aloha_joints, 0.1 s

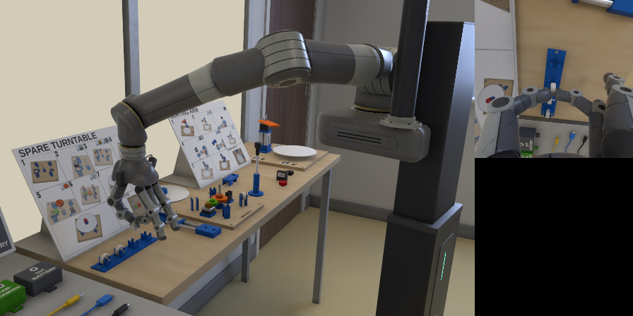R joints -86 82 -63 78 54 78 154, 465 506 875, 0 0 -100, -95 -30 0, 3, tips 0 -15 158, 30 100 175, 0 11 160, -30 96 176. Torso joints 883. Base. Camera -430 1189 1356, 61 -75 -27, -77 -64 3
[-1.506, 1.436, -1.104, 1.354, 0.935, 1.357, 2.692, 0.02, 0.000, -0.015, 0.158, 0.030, 0.100, 0.175, 0.000, 0.011, 0.160, -0.030, 0.096, 0.176, 0.883, 0.000, 0.000, 0.000]

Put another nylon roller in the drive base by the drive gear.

[-1.494, 1.365, -1.080, 1.449, 0.909, 1.320, 2.386, 0.00, 0.000, -0.011, 0.156, 0.030, 0.099, 0.175, 0.000, 0.005, 0.157, -0.030, 0.095, 0.176, 0.884, 0.000, 0.000, 0.000]
